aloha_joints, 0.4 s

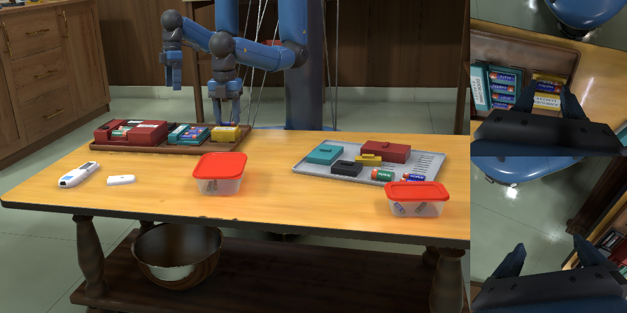R joints -24 -3 122 0 -112 31, 389 -78 106, 11 5 -99, 12 99 6, 94. L joints 15 -8 118 0 -111 31, 365 290 60, -1 0 -100, -71 70 0, 48. Torso joints 358. Base. Camera 1022 1619 505, -42 -83 -36, -88 47 -6
[0.257, -0.141, 2.066, 0.001, -1.935, 0.533, 0.51, -0.418, -0.058, 2.131, 0.000, -1.954, 0.546, 1.00, 0.358, 0.000, 0.000, 0.000]

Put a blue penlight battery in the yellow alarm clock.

[0.258, -0.144, 2.058, 0.001, -1.922, 0.532, 0.67, -0.418, -0.058, 2.131, 0.000, -1.954, 0.546, 1.00, 0.358, 0.000, 0.000, 0.000]
